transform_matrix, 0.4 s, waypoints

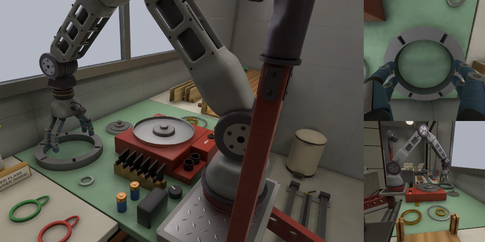R 843 99 63, 0 -1 -100, 0 100 -1, 118, tips 18 -67 147, 18 66 147, -18 67 146, -18 -67 146. Base. Camera 182 518 486, 44 -79 -43, -85 -52 6
matrix: -1.000 -0.001 0.003 0.843 -0.001 1.000 -0.005 0.099 -0.003 -0.005 -1.000 0.063; gripper: 0.118; thumb: 0.018 -0.067 0.147; index: 0.018 0.066 0.147; middle: -0.018 0.067 0.146; ring: -0.018 -0.067 0.146
base: 0.000 0.000 0.000

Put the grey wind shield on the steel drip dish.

matrix: -1.000 0.008 0.001 0.858 0.008 1.000 0.003 0.099 -0.001 0.003 -1.000 0.030; index: 0.018 0.067 0.147
